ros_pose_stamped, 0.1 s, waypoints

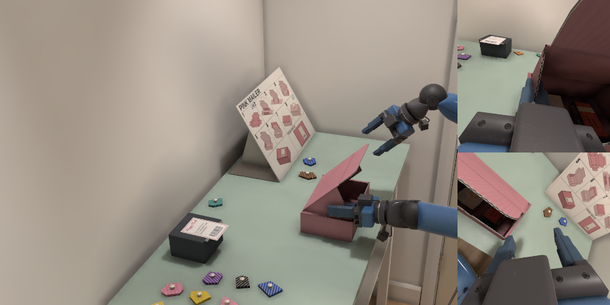R 492 -26 199, 65 28 -71, 75 -38 54, 71. L 458 229 96, 94 32 -14, 32 -95 -2, 6. Base. Camera -292 1345 964, 64 -62 -45, -71 -70 -6
right_pose: {position: {x: 0.4919, y: -0.0259, z: 0.1994}, orientation: {x: 0.742, y: 0.551, z: 0.372, w: 0.085}}
right_gripper: {position: 0.0711}
left_pose: {position: {x: 0.4583, y: 0.2288, z: 0.0959}, orientation: {x: -0.747, y: -0.116, z: -0.645, w: 0.114}}
left_gripper: {position: 0.0061}
base: {forward: 0.0000, left: 0.0000, turn_left: 0.000}

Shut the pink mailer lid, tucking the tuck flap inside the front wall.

right_pose: {position: {x: 0.5123, y: -0.0120, z: 0.2253}, orientation: {x: 0.702, y: 0.640, z: 0.296, w: 0.096}}
right_gripper: {position: 0.0791}
left_pose: {position: {x: 0.4586, y: 0.2294, z: 0.0964}, orientation: {x: -0.748, y: -0.118, z: -0.643, w: 0.115}}
left_gripper: {position: 0.0031}
base: {forward: -0.0001, left: -0.0002, turn_left: 0.000}
